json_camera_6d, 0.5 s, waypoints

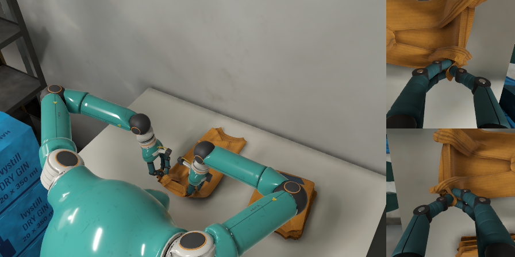R 2 212 1540, -15 59 80, 49 -65 57, 0, tips 0 -2 144, 12 9 148, -12 11 144. L -112 159 1606, 27 74 61, -50 66 -57, 0, tips 0 5 144, 12 -6 147, -12 -12 145. Camera 1327, -5 -72 -70
{"right": {"position": [0.002, 0.212, 1.540], "rotation": [-0.857, -0.477, 0.196, 0.495, -0.653, 0.573], "gripper": 0.000, "thumb": [0.000, -0.002, 0.144], "index": [0.012, 0.009, 0.148], "middle": [-0.012, 0.011, 0.144]}, "left": {"position": [-0.112, 0.159, 1.606], "rotation": [0.821, 0.152, -0.550, -0.501, 0.655, -0.566], "gripper": 0.000, "thumb": [0.000, 0.005, 0.144], "index": [0.012, -0.006, 0.147], "middle": [-0.012, -0.012, 0.145]}}

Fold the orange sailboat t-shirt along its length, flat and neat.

{"right": {"position": [0.018, 0.169, 1.538], "rotation": [-0.858, -0.474, 0.197, 0.494, -0.659, 0.567], "gripper": 0.000, "thumb": [0.000, 0.025, 0.126], "index": [0.012, -0.018, 0.133], "middle": [-0.012, -0.006, 0.136]}, "left": {"position": [-0.098, 0.118, 1.603], "rotation": [0.819, 0.151, -0.553, -0.500, 0.661, -0.560], "gripper": 0.000, "thumb": [0.000, -0.020, 0.128], "index": [0.012, 0.018, 0.133], "middle": [-0.012, 0.006, 0.136]}}
